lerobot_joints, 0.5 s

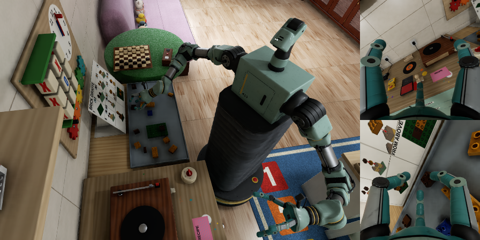R joints 4 68 -32 101 19 -61 -75, 483 -583 62, 66 -43 -62, -51 34 -79, 48, tips 0 -32 147, 28 16 147, -28 16 146. L joints -16 44 38 121 -91 55 -142, 449 379 348, 84 -53 -7, -53 -85 3, 142, tips 0 82 147, 71 -41 147, -71 -41 147. Torso joints 372. Base. Camera 802 335 1138, -36 -47 -80, -82 57 3
{"right_j1.pos": 3.9, "right_j2.pos": 68.3, "right_j3.pos": -32.5, "right_j4.pos": 101.2, "right_j5.pos": 19.2, "right_j6.pos": -60.5, "right_j7.pos": -75.1, "right_grip.pos": 34, "right_thumb_x.pos": 0.0, "right_thumb_y.pos": -31.7, "right_thumb_z.pos": 146.8, "right_index_x.pos": 27.9, "right_index_y.pos": 16.1, "right_index_z.pos": 146.5, "right_middle_x.pos": -27.8, "right_middle_y.pos": 16.3, "right_middle_z.pos": 146.4, "left_j1.pos": -16.4, "left_j2.pos": 44.4, "left_j3.pos": 38.1, "left_j4.pos": 121.3, "left_j5.pos": -90.9, "left_j6.pos": 54.6, "left_j7.pos": -142.3, "left_grip.pos": 100, "left_thumb_x.pos": 0.0, "left_thumb_y.pos": 82.0, "left_thumb_z.pos": 146.6, "left_index_x.pos": 71.1, "left_index_y.pos": -41.0, "left_index_z.pos": 146.5, "left_middle_x.pos": -71.1, "left_middle_y.pos": -41.0, "left_middle_z.pos": 146.5, "t1.pos": 372.4, "forward.pos": 0.0, "left.pos": 0.0, "turn_left.pos": 0.0}

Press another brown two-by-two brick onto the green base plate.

{"right_j1.pos": 5.9, "right_j2.pos": 64.7, "right_j3.pos": -33.8, "right_j4.pos": 94.9, "right_j5.pos": 16.2, "right_j6.pos": -56.3, "right_j7.pos": -77.7, "right_grip.pos": 34, "right_thumb_x.pos": 0.0, "right_thumb_y.pos": -31.5, "right_thumb_z.pos": 146.9, "right_index_x.pos": 28.1, "right_index_y.pos": 15.7, "right_index_z.pos": 146.8, "right_middle_x.pos": -28.2, "right_middle_y.pos": 16.6, "right_middle_z.pos": 146.7, "left_j1.pos": -16.4, "left_j2.pos": 44.4, "left_j3.pos": 38.1, "left_j4.pos": 121.4, "left_j5.pos": -90.9, "left_j6.pos": 54.6, "left_j7.pos": -142.4, "left_grip.pos": 100, "left_thumb_x.pos": 0.0, "left_thumb_y.pos": 82.0, "left_thumb_z.pos": 146.6, "left_index_x.pos": 71.1, "left_index_y.pos": -41.0, "left_index_z.pos": 146.5, "left_middle_x.pos": -71.1, "left_middle_y.pos": -41.1, "left_middle_z.pos": 146.5, "t1.pos": 372.4, "forward.pos": 0.1, "left.pos": -0.1, "turn_left.pos": 0.0}
